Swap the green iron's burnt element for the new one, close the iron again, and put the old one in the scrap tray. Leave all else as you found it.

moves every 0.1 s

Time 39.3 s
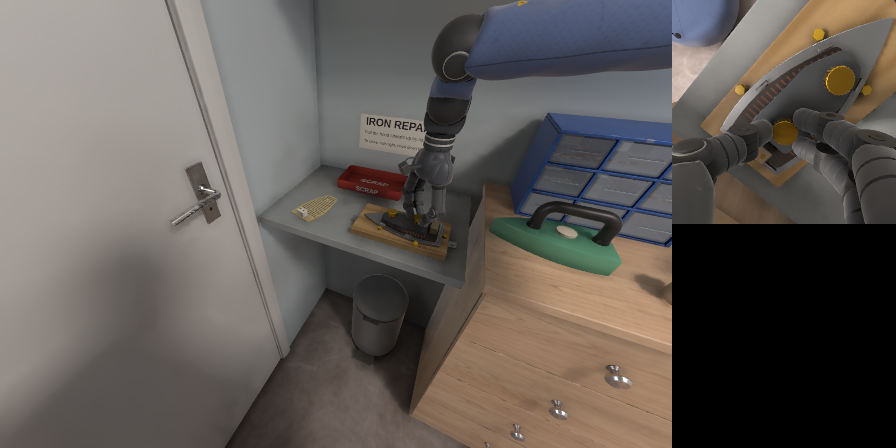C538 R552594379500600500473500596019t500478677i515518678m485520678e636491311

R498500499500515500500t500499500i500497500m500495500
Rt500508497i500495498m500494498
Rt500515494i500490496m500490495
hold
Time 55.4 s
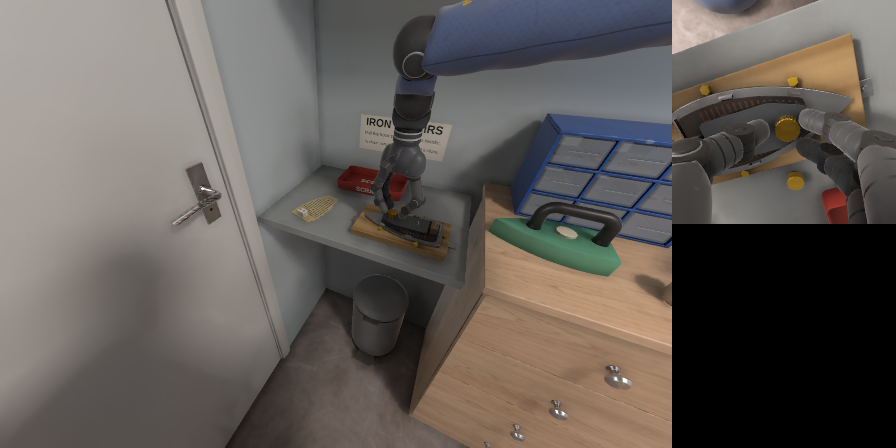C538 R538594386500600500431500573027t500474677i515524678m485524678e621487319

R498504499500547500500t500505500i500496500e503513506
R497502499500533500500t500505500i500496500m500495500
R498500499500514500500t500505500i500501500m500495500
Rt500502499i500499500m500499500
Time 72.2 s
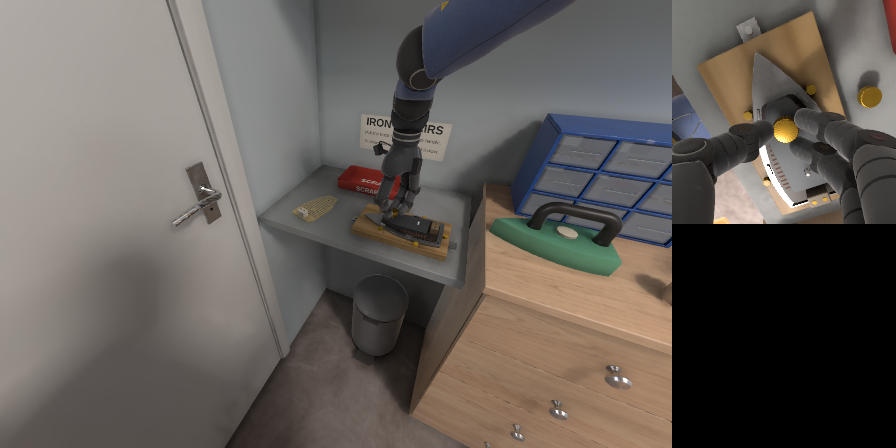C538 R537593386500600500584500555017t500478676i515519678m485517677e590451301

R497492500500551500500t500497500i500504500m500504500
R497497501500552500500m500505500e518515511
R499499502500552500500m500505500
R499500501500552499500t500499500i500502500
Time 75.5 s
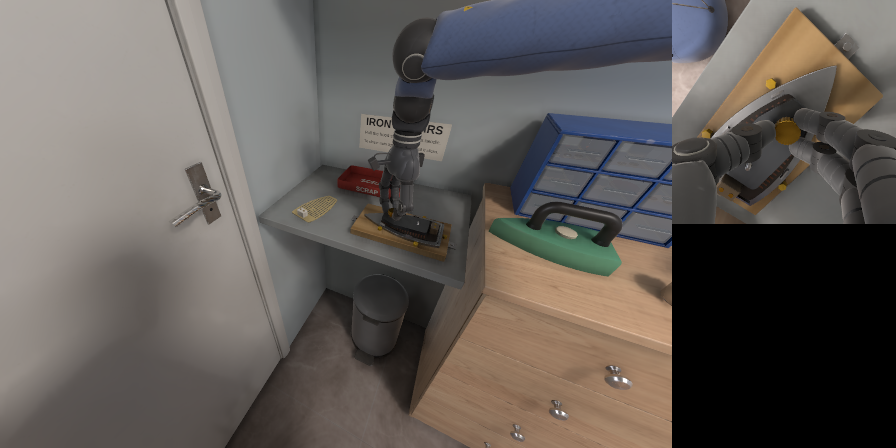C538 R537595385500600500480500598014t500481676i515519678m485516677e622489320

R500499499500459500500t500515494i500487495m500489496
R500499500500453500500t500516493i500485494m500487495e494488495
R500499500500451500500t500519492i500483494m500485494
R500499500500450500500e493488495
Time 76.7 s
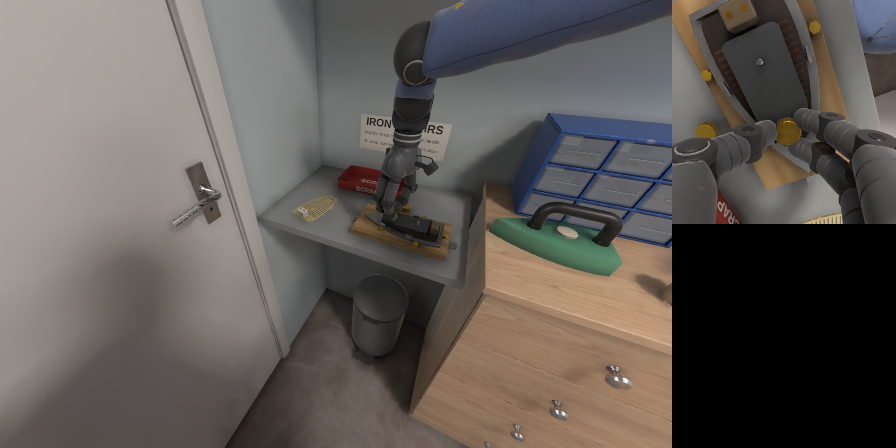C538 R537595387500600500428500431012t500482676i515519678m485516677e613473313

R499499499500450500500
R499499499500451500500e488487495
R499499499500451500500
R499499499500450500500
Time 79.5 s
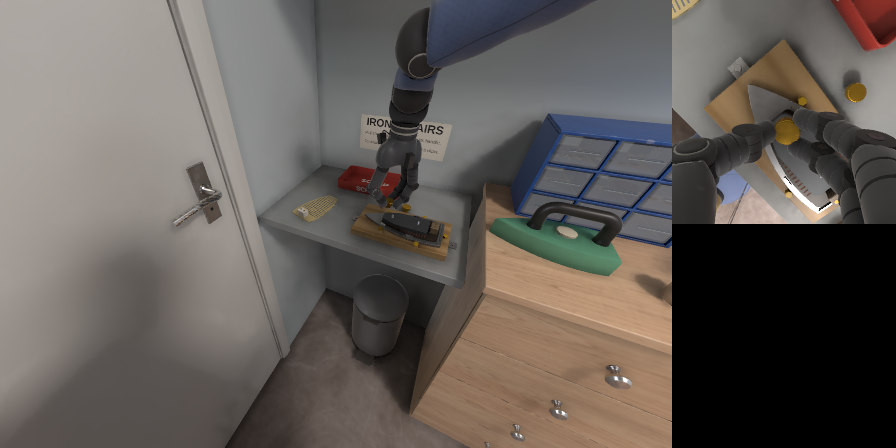C538 R533589391497599512595499530012t500482676i515518678m485515677e603458304

R490497514511543507500e533531515
R487498513509543509500e516520511
R486499514508544511500e511518511
R487500516506545513500e508519513
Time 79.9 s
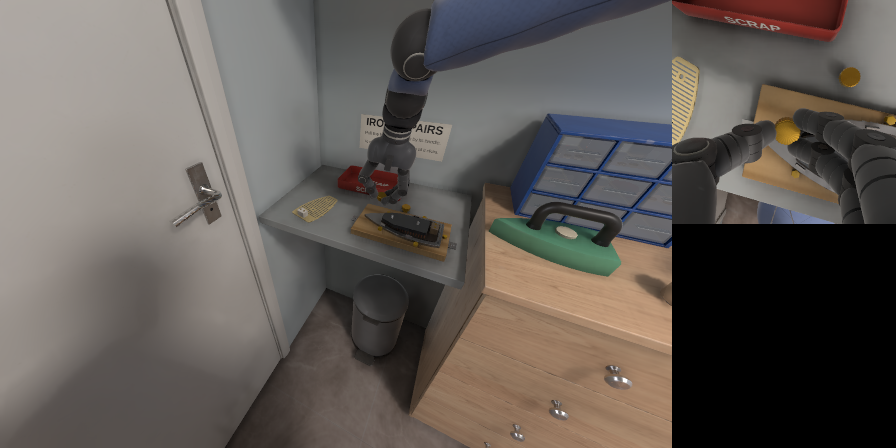C538 R529589397496597525596511473012t500482676i515518678m485515677e612469309

R488502517502547514500e504521516
R488502518499549514500e498522520
R486503518496549514500e492522524
R485504518493550512500e485522526
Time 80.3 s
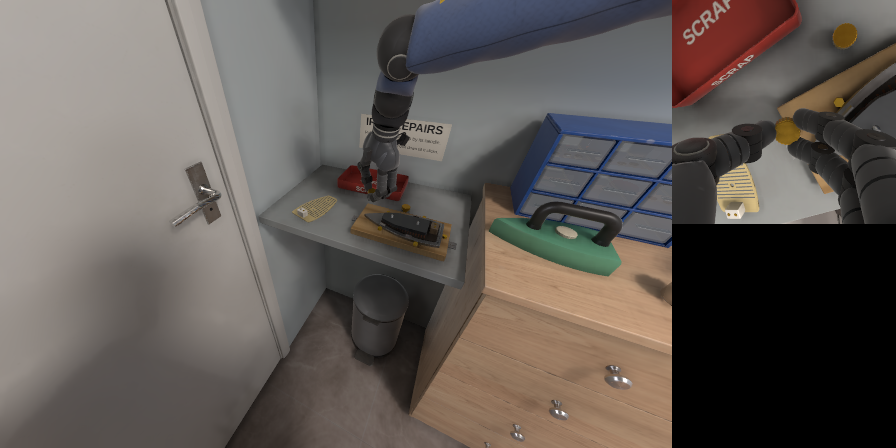C538 R523591406495596526542526413012t500482676i515518678m485515677e611477317

R486506519489550510500e477524530
R486508519487550508500e468522530
R487512520486550505500e461520530
R487516518487547502500e459522529
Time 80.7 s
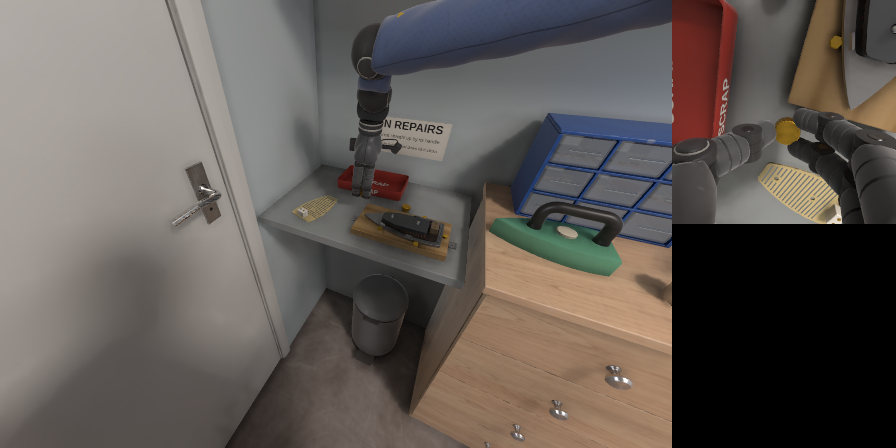C538 R518596414498600508467507406012t500482676i515518678m485515677e598486329

R489520514490538500500e463516522
R493522508494526499500m500487495e473514516
R496519503498512499500e488513511
R499514500500503500500t500512495i500489496m500491497
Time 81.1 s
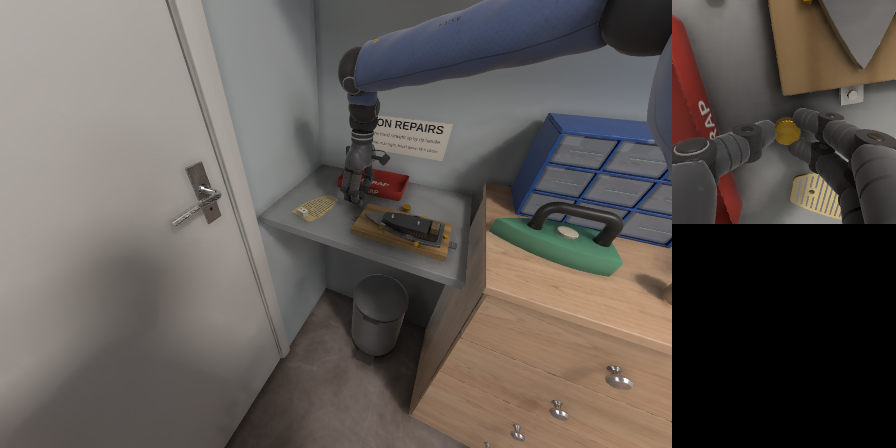C538 R516604417500600500439500421012t500482676i515518678m485515677e588492336

Rt500503499i500497499m500498499
R499500499t500499500i500501500m500501500
Rt500498500i500502500m500502500
Rt500497500i500503500m500503500
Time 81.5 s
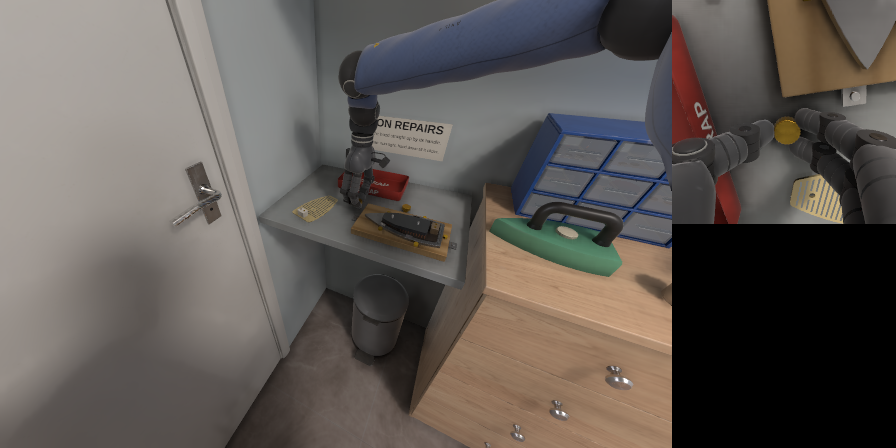C538 R516606417500600500439500421017t500479676i515520678m485517678e588493337

Rt500496500i500505500m500506500
Rt500495500i500505500m500508500
Rt500497500i500503500m500506500
hold
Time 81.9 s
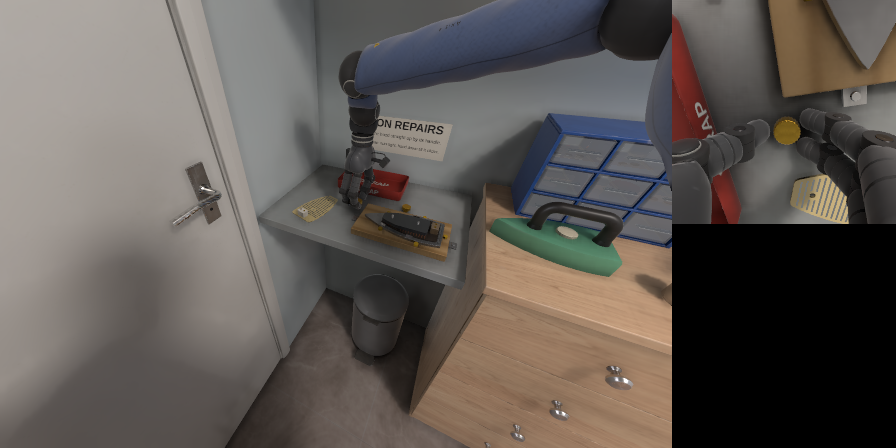C538 R516606417500600500439500421027t500475676i515524678m485524678e588493337

R499490499
R500477498501500500500t500497501i500502500m500502501
R505468491506499501500t500489501i500511500m500511501
R512467482512497502500
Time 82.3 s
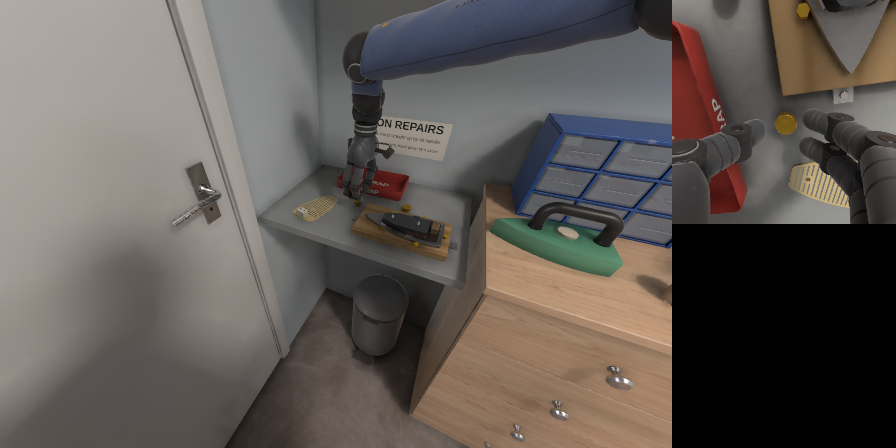C538 R518596414499600506440504420038t500469677i515530678m485530678e592488333

R519472475517496502500t500492500
R522478471520496502500e560484461
R524484466517495501500e556487461
R526487463512494500500e548491464
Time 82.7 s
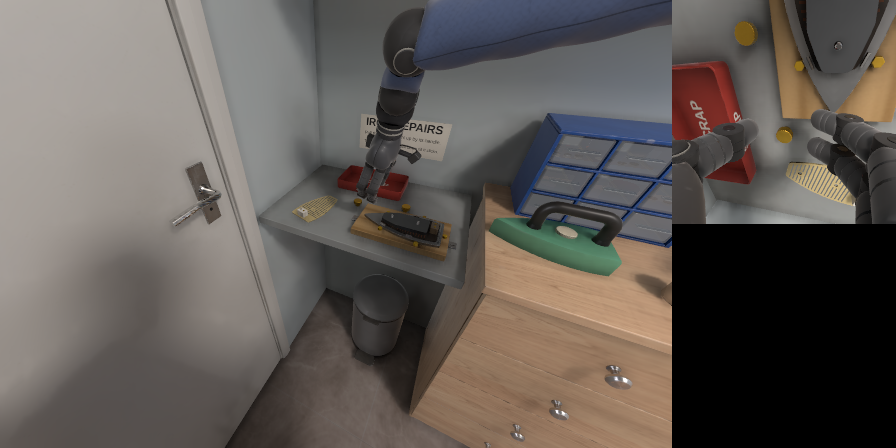C538 R528588402495595532445525420049t500463677i515535678m485535679e616480317

R527491464501494498500e534493472
R528495465489494496500e517495482
R525498470482494495500e504496493
R521502475479495496500e495498502
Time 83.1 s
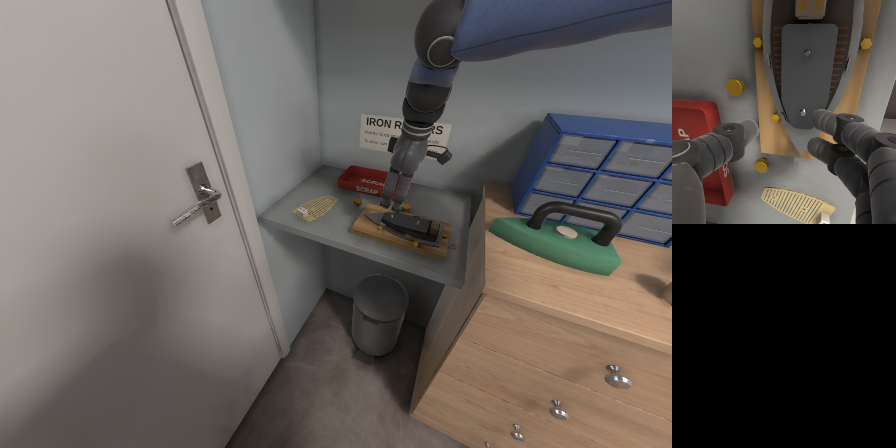C538 R540586388498598518454515412049t500463677i515535678m485535679e626477308

R516504480481497497500
R512507484486498498500
R507505491491499499500
R502502496
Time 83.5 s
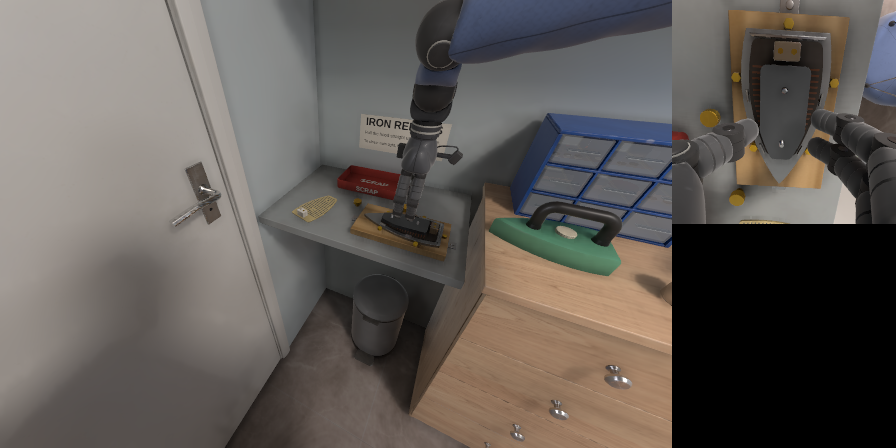C538 R545589382499600501457500410049t500463677i515535678m485535679e624477309

hold
hold
R498507500
R497515501
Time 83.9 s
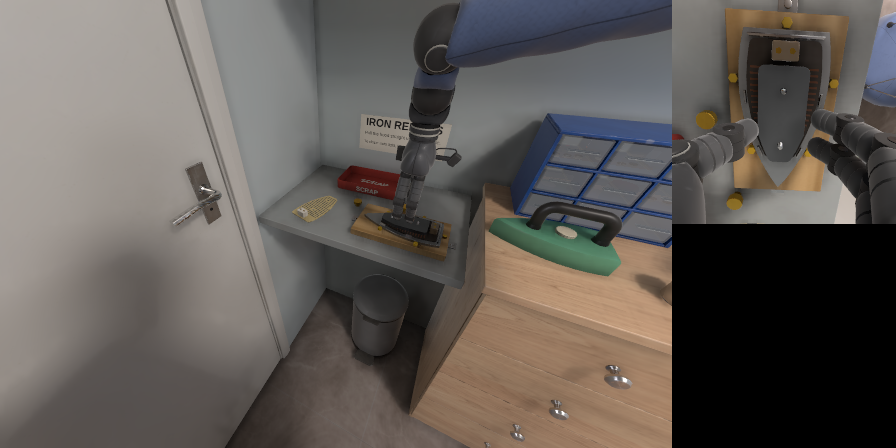C538 R545591382500600500457500410049t500463677i515535678m485535679e624478310

R498517501
R498513499t500505500i500495500m500495500
R499507498t500512500i500488500m500487500
R499502499t500513500i500488500m500487500
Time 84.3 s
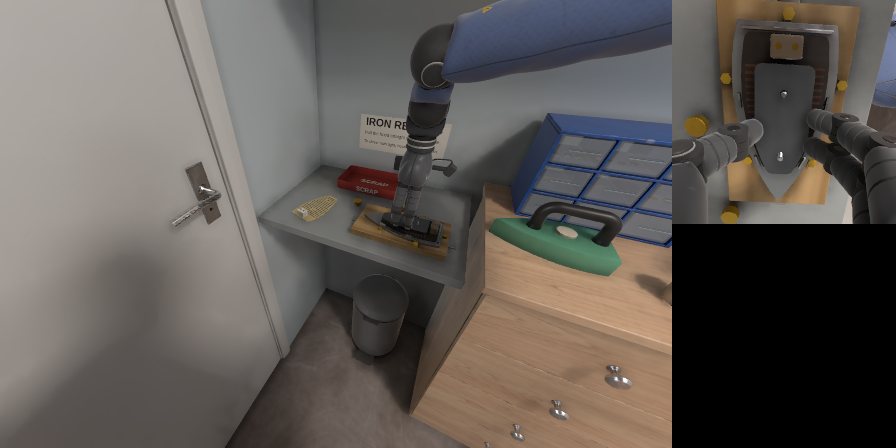C538 R544597382500600500457500410035t500471677i515529678m485528679e624481312

Rt500513500i500487500m500487500
Rt500506498i500495498m500494498
Rt500518492i500486494m500485494
Rt500530485i500477490m500475489
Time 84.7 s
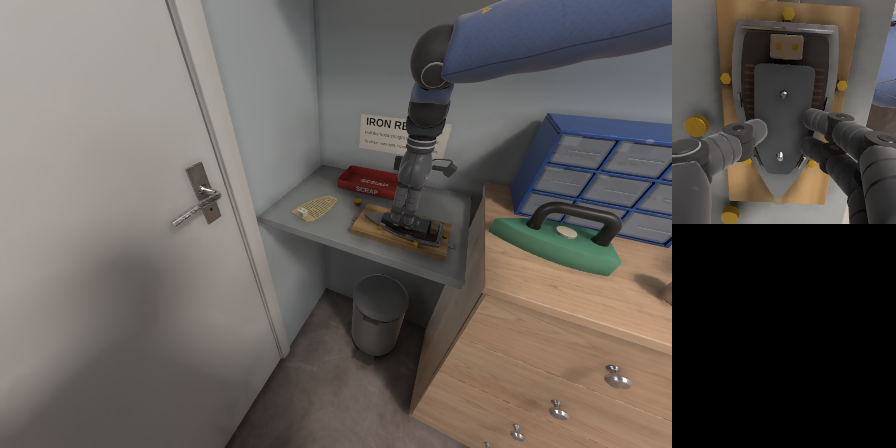C538 R544597382500600500457500410033t500472677i515528679m485527679e624481312

Rt500534483i500473489m500472488
R499495499t500534484
R499491499
R498487499e497493496
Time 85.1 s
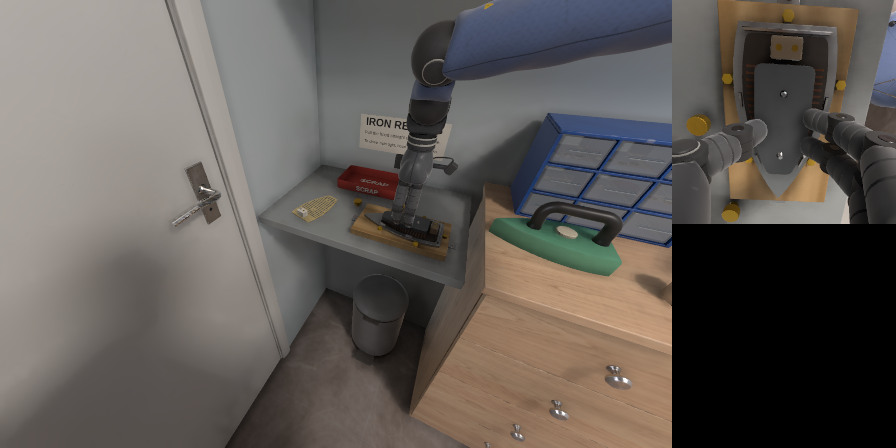C538 R544596382500600500457500410033t500472677i515528679m485528679e624481312

R498486499
R499485499
R498486500
R491487502500505500500
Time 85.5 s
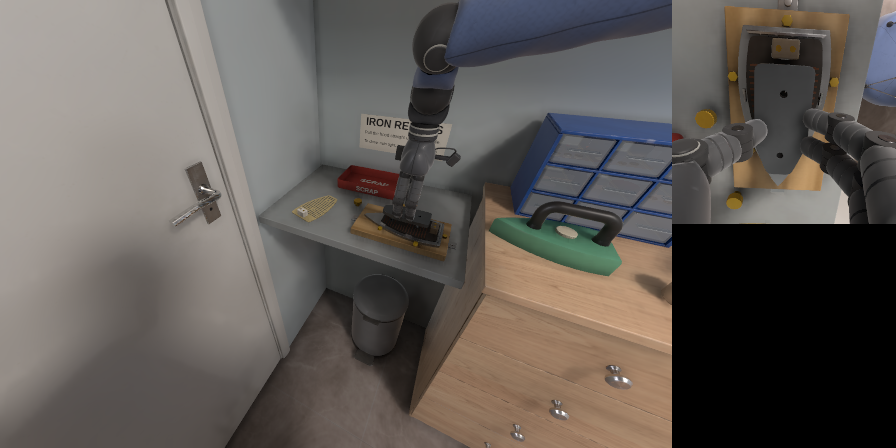C538 R544590382500600500457500410033t500472677i515528679m485528679e623478310

R482487504500513499500
R469489507500524499500e472490510
R458492510501533500500e464490515
R450495512501539500500e464501523
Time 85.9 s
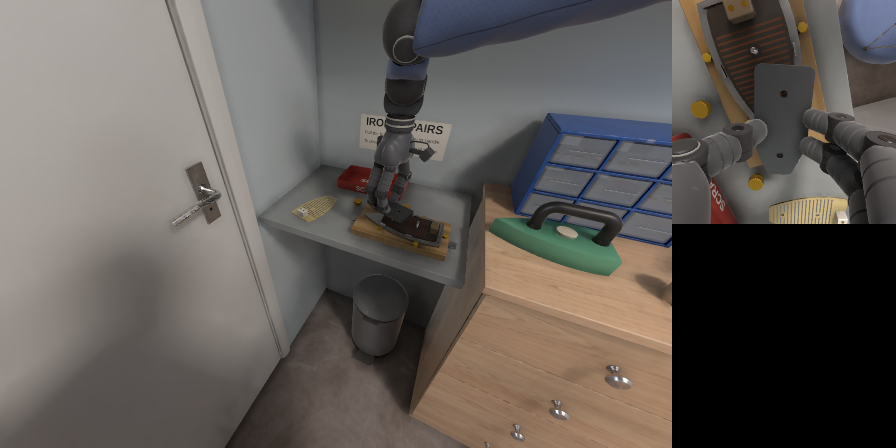C538 R530587386500600500424500435033t500472677i515528679m485528679e613474314

R448499513501541500500e465512529
R449505513501542500500e464518530
R450508512501541500500e463518528
R451513511500539500500e459511523
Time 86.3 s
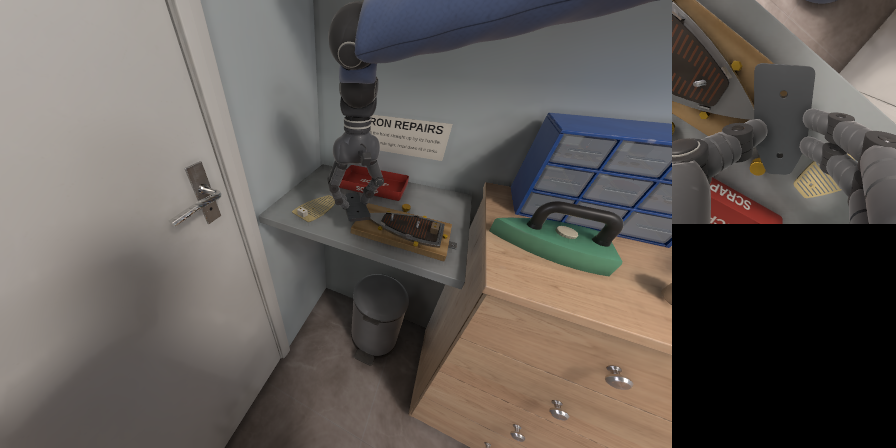C538 R508590391501600501400501491033t500472677i515528679m485528679e596480326

R455519510501536500500e461512521
R467524507501526500500e475519520
R481525504501515501500e489522517
R492520501501507501500e498517511
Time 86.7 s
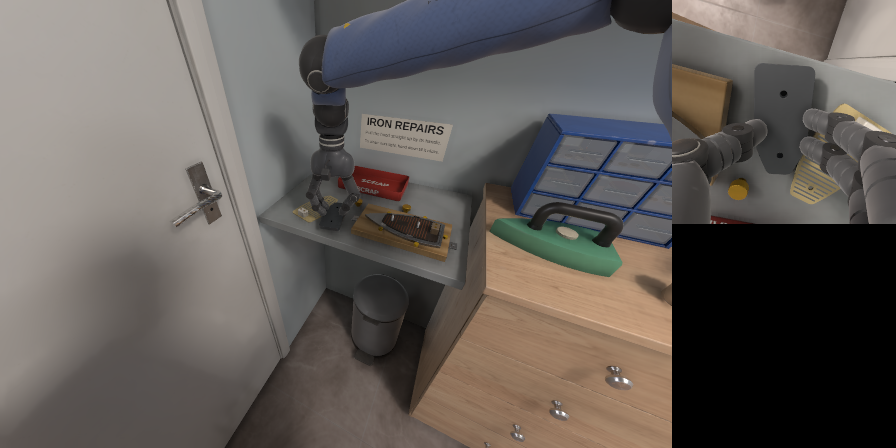C538 R496601394501600501403501525033t500472677i515528679m485528679e584486334

R498516499m500472489e501512507
R500507499t500525489i500480493m500480492
Rt500508496i500494497m500494496
R499498499t500496499i500504499m500504498
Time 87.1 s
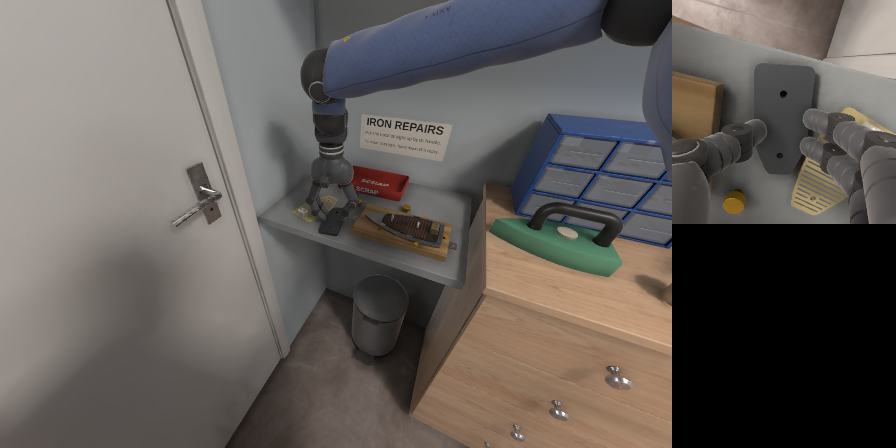C538 R496604394500600501403500526033t500472677i515528678m485528679e584489336

Rt500494500i500505499m500505499
Rt500493500i500506500m500506500
Rt500496501i500503501m500503501
hold
R499499499
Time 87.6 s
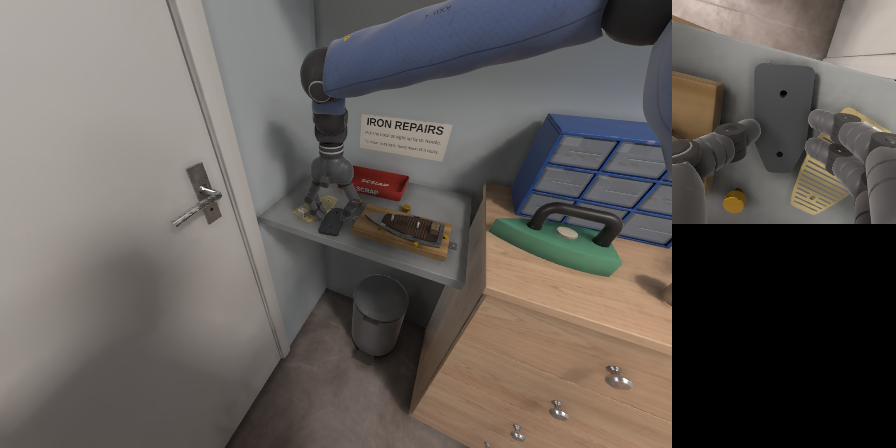C538 R496604394500600501403500526045t500466677i515533678m485533678e584489336

R499498499
R499497499
R499495499
R501487499501497500500
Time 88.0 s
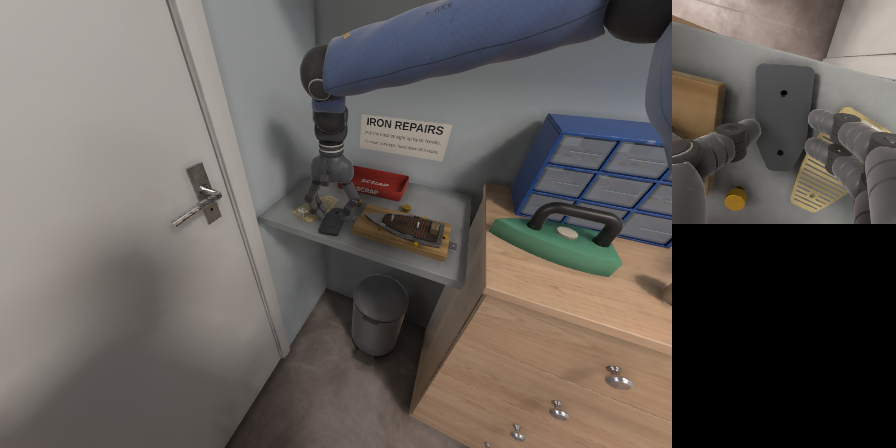C538 R496603394500600501403500525044t500466677i515533678m485533678e584489335

R505478497503492501500t500505500i500495500m500496500
R515473493508481501500i500494500m500495500
R525473490514469501500t500506500i500494500m500495500e543474468
R531477487519461499500t500504499i500497499m500497499e552474461
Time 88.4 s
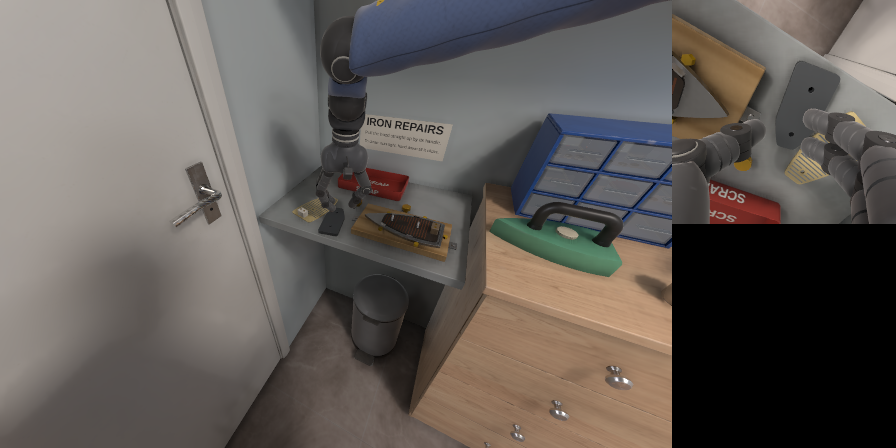C538 R502593392497599513400497498035t500471677i515528678m485528678e596480326

R534483485522458496500t500512496i500491497m500491497e555480459
R535488485523456491500t500501500i500499500m500498500e551484460
R535490486521456486500t500498501m500500501e545487462
R534492487517458482500e536489466
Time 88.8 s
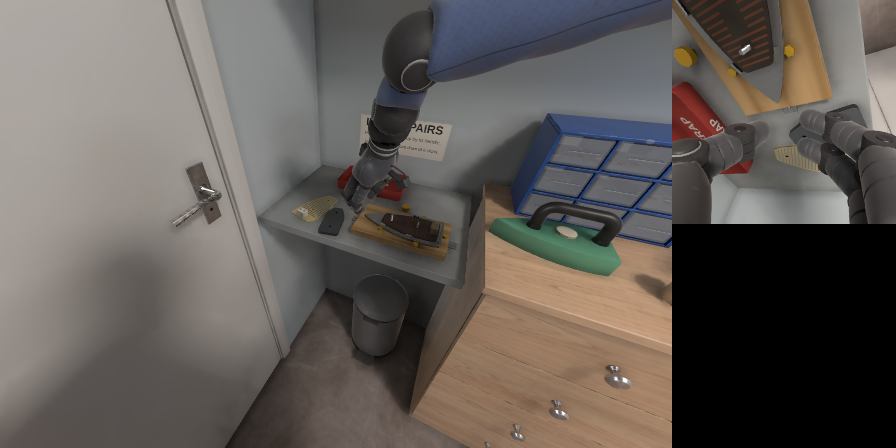C538 R517587388491591541423520440027t500475676i515524678m485525677e617471309

R535494488513459479500e530491469
R534495488507461477500e525493473
R532496489502463477500e518493477
R530497490498464477500e514494480
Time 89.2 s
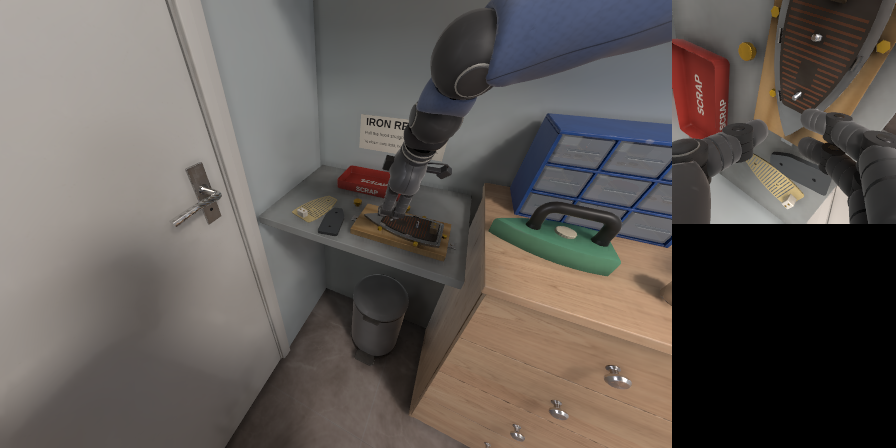C538 R533585383492587548480546413030t500473677i515525678m485526678e627467296

R529497491493464479500e510494483
R529498492489465480500e505494487
R529498492487465483500e502494491
R527500492485465486500e498495496
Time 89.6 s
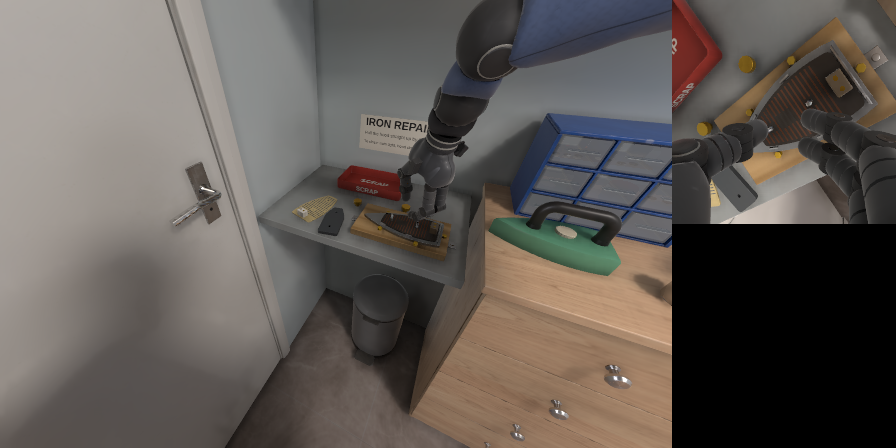C538 R548585378497595530546528416030t500473677i515526678m485526678e630464290

R527501493483465488500e489490498
R527503493482464491500e484489500
R525504493483466494500e489496505
R520507494488473497500e498506511
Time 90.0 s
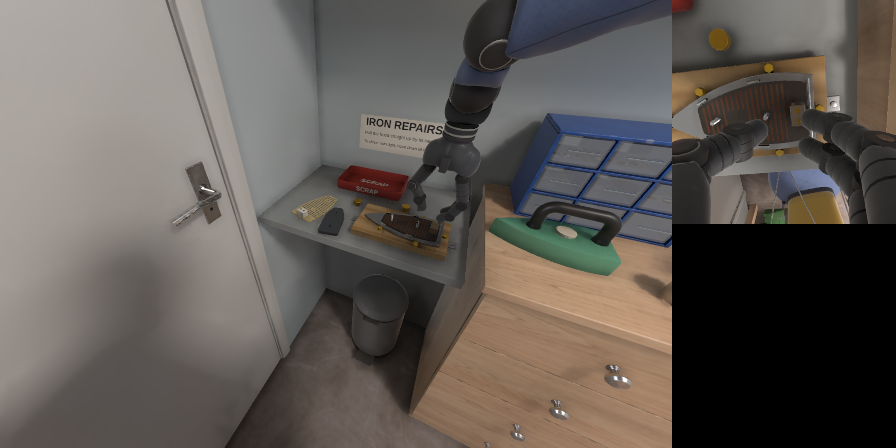C538 R558587375499600507582505442030t500473677i515526678m485526678e625460289

R513509496492481499500e506513512
R506505498496491499500e505511509
hold
hold
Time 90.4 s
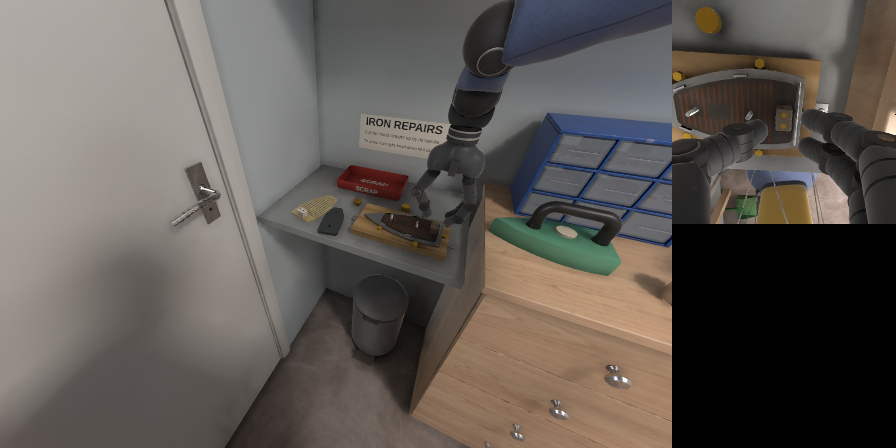C538 R562590374499600500590500457030t500473677i515526678m485526678e627463292

hold
hold
R500507500
R500515500
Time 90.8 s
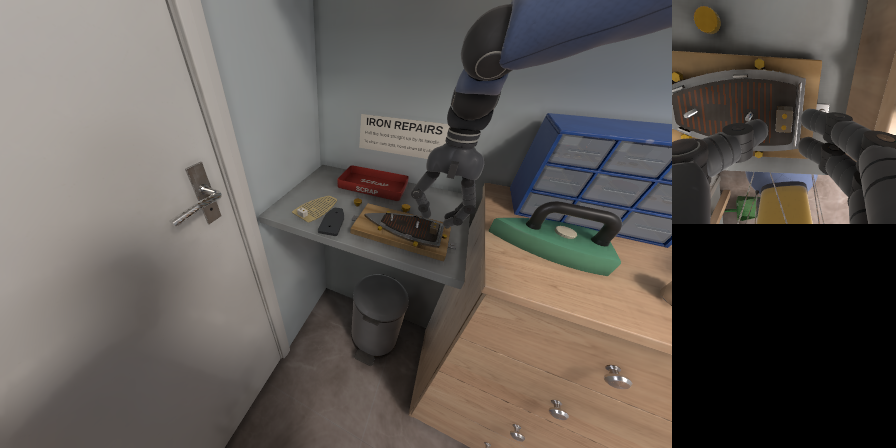C538 R562592374500600500590500457030t500473677i515526678m485526678e627464293

R500518500
R499516499t500504500i500496500m500496500
R498510498t500511500i500489500m500489500
Rt500506498i500495498m500495498
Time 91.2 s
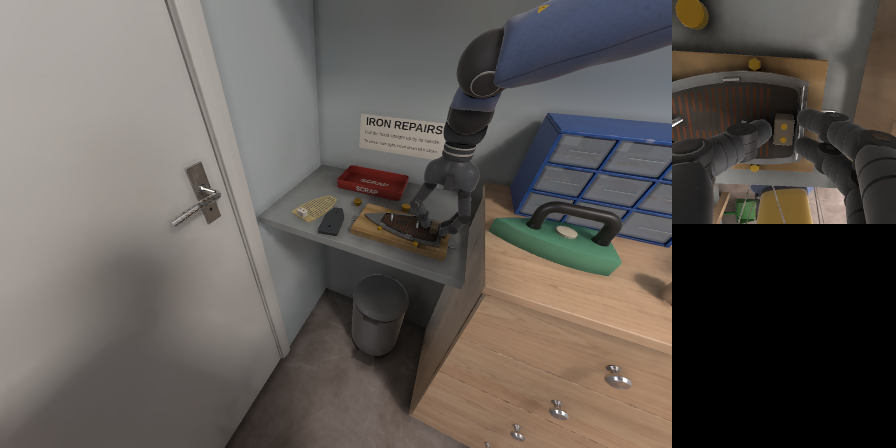C538 R562598374500600499590500457023t500476677i515522678m485522678e628467296

R499499499t500502500i500497500m500498500
Rt500503499i500497499m500498499
R499499500t500513496i500489497m500490497
Rt500523491i500482494m500482494
R499498500t500526488i500480492m500480492
